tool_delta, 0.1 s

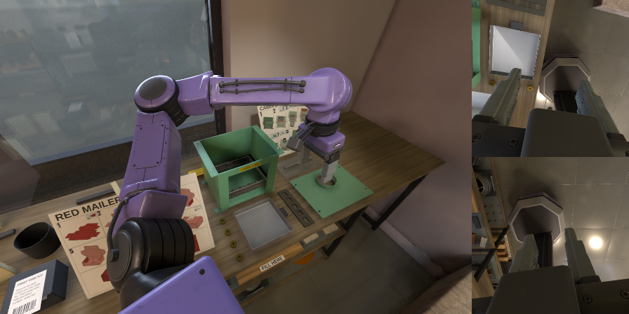R 402 411 -34, 0 100 0, 58 0 -82, 36. L 206 370 368, 15 99 -1, 45 -8 -89, 70. Base. Head 55 42. Camera 1535, 0 67 74, 100 0 0

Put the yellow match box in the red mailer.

R500499499500500500500 L521344470500513510500 B500500500
